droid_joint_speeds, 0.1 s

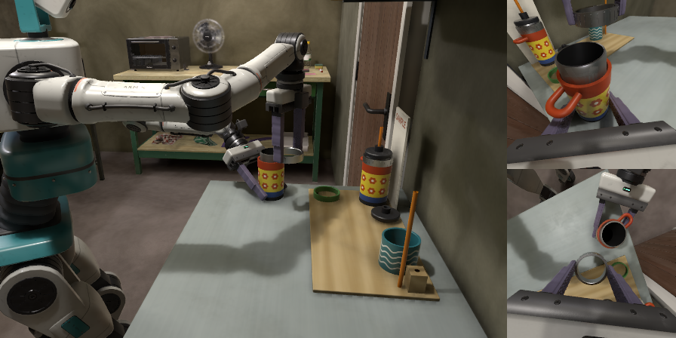R joints 87 35 -70 67 -100 105 -82, 576 -275 163, 0 0 -100, 92 38 0, 75. L joints 54 0 -61 56 -101 43 -43, 583 -188 18, 22 -79 -57, -96 -27 0, 73. Torso joints 350. Camera 75 -1028 489, 43 82 -38, 88 -47 -1

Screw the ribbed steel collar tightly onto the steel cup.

[0.10, -0.50, -0.05, -0.25, 0.05, 0.06, -0.26, 0.43, 0.00, 0.00, 0.00, 0.00, 0.00, 0.00, 0.00, 0.48, 0.000]
